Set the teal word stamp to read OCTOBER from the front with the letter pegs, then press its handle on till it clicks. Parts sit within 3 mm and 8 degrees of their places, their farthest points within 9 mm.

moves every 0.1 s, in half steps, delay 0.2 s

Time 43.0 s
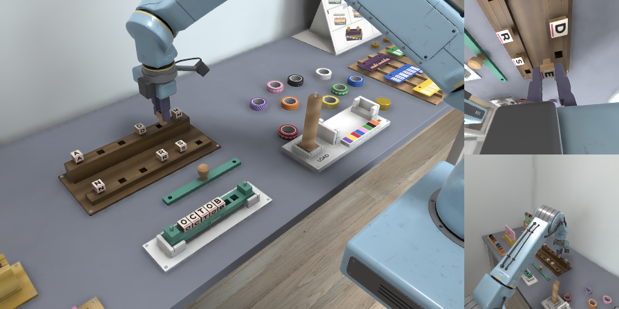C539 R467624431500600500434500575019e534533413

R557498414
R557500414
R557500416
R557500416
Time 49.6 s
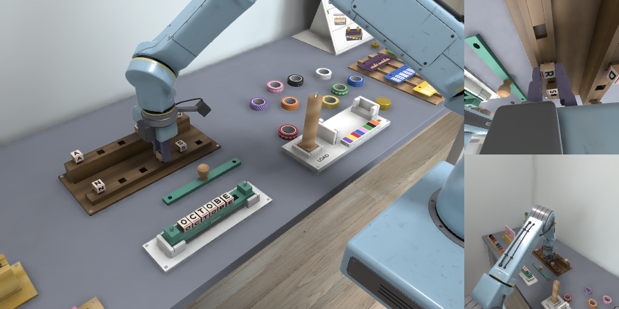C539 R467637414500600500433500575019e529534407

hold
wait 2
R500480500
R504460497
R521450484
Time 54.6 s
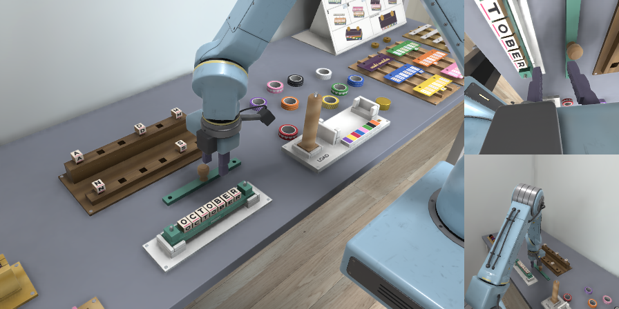C539 R493628398500600499433500574037e543514399

R500504500e496502501
Re500500498
hold
hold
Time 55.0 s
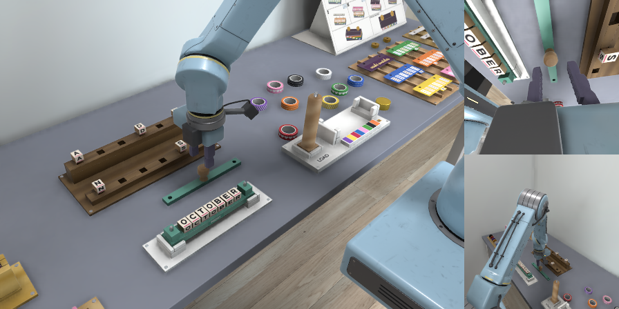C539 R490630402500600499433500574037e541516400

hold
R500514500
R500530502502498500500
R500538502
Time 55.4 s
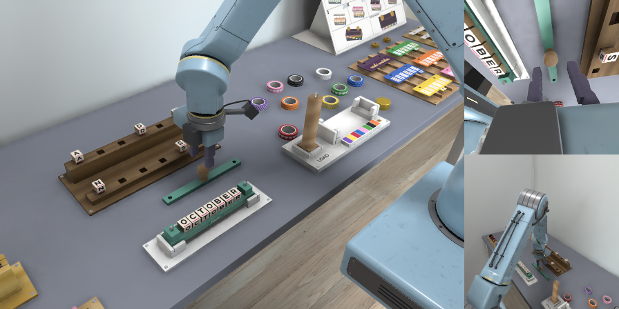C539 R490631401500600500433500574037e541517399

R500538500
R498528502
R497516505
hold
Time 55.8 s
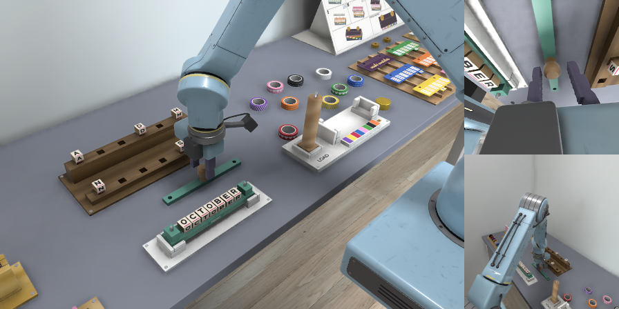C539 R490639402500600500433500574037e536521400

hold
R498500500500500500463
hold
R500500500
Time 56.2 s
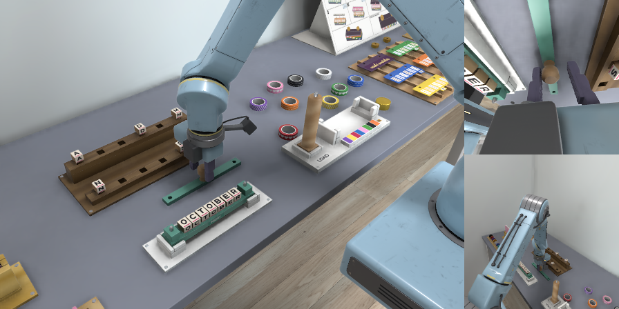C539 R489640402500600500433500574037e536522400

hold
hold
hold
hold
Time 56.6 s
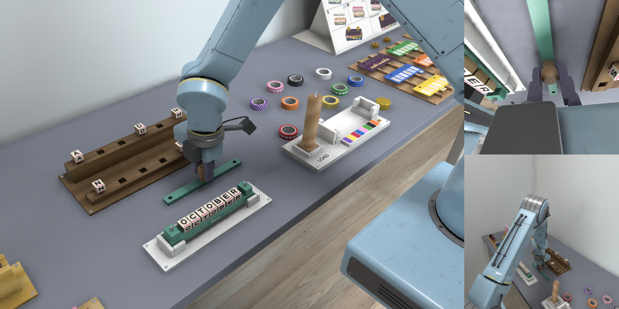C539 R489640402500600500433500574023e536522400

hold
R500460500
R499424496
R504424479
R507446460
R511462437
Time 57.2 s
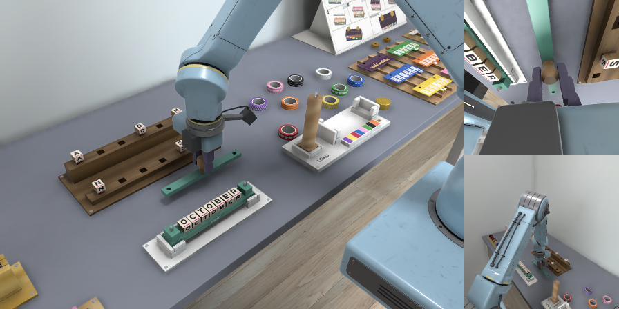C539 R489629402500600501433499574023e542515398

R514476422
R513492416500502500500
R512502421
R511506437
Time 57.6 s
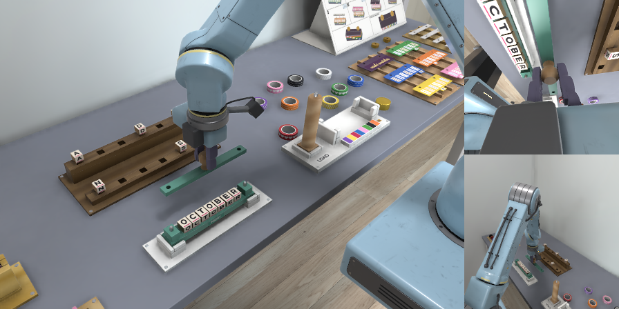C539 R492623389500600501433500574023e545510391

R508508456
R504510479
R501512494
R500508500
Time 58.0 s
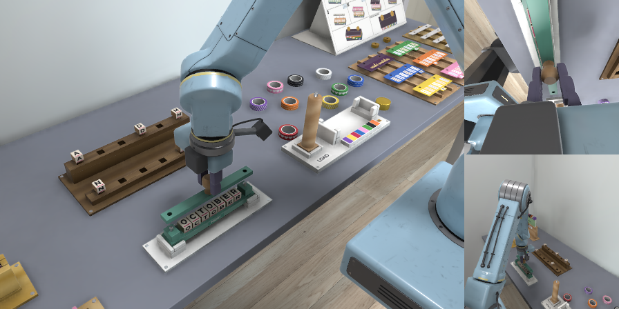C539 R494624375500600501433500574023e544509383

hold
hold
hold
hold
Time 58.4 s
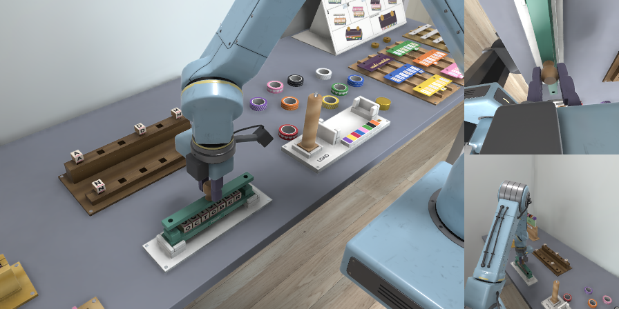C539 R494625374500600500433500574023e543509383

R500500500
R500502500500498500500
R500506500
R500510500
R500510500
R500510500
R500510500
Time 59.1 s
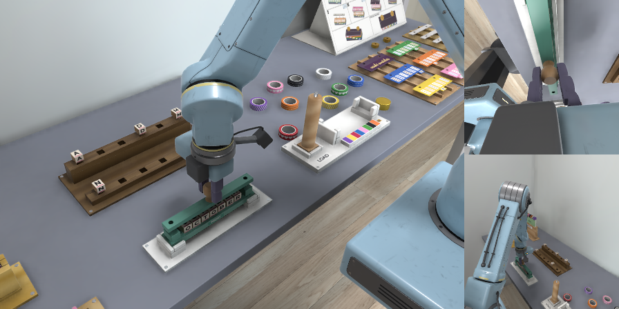C539 R494627374500600500433500574023e542510383

hold
hold
hold
hold
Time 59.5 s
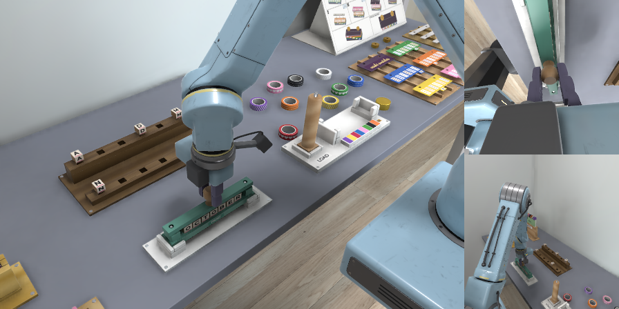C539 R494629374500600500433500574023e541511383

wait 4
R500504500
R500510500
R500514500
R500516500
hold
hold
R500504500
R500496500
R500492500
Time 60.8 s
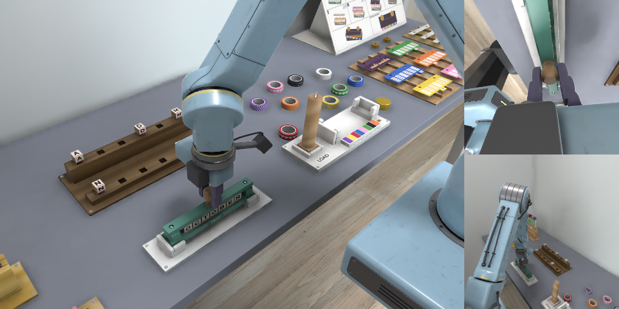C539 R494629374500600500433500574023e541511383

hold
hold
hold
hold
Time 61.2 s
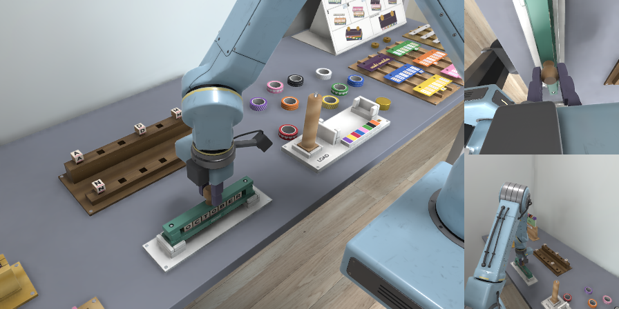C539 R494628374500600500433500574023e541511383

R500502500
R500506500
hold
R500502500500500500514
hold
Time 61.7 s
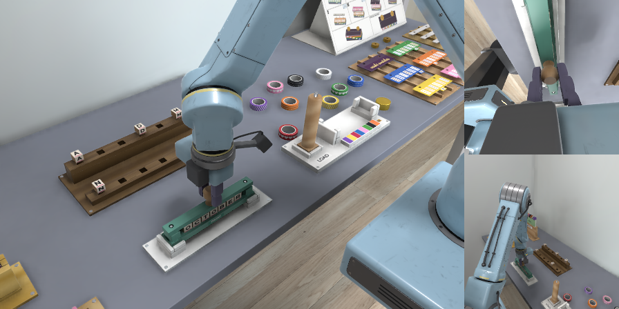C539 R494629374500600500433500574023e541511383

hold
hold
R500496500
R502480500
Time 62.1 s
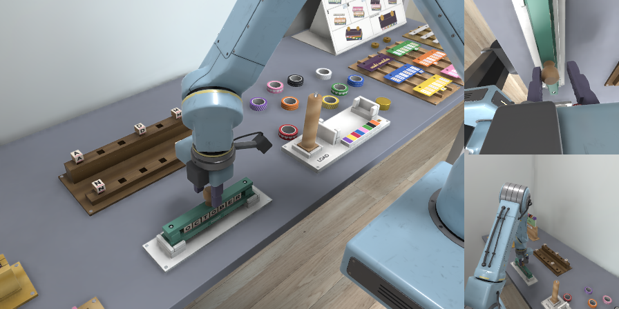C539 R494629374500600500433500574037e541511383

R504460497
R502428498
R500408498
R502414500
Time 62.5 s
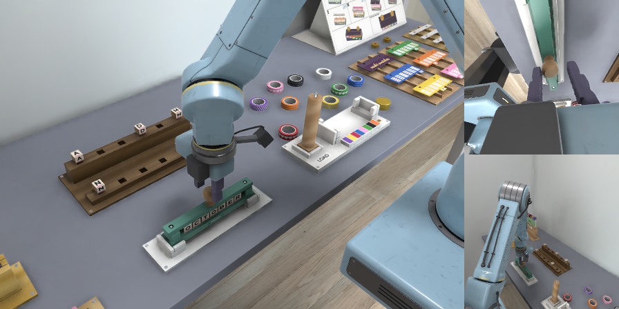C539 R495624374500600500433500574037e544509383

R500434500
R498464500
hold
hold
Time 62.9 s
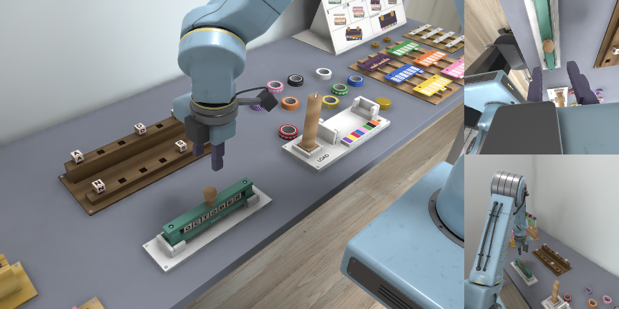C539 R495606374500600501433499574037e555501382

hold
hold
hold
hold
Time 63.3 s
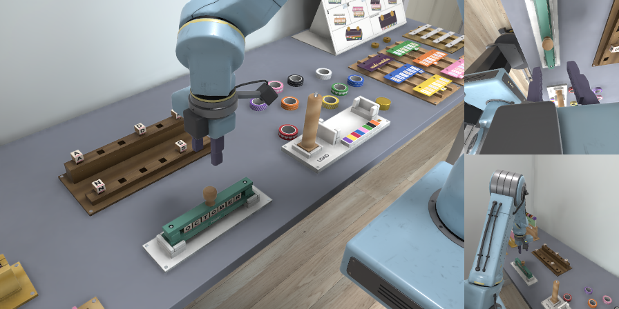C539 R495605374500600500433500574037e556500382

hold
hold
hold
hold
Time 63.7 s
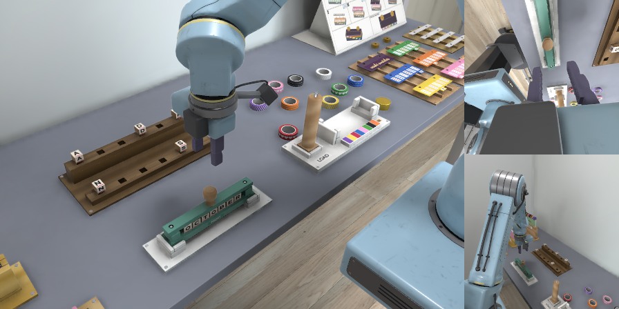C539 R495605374500600500433500574037e556501382

done
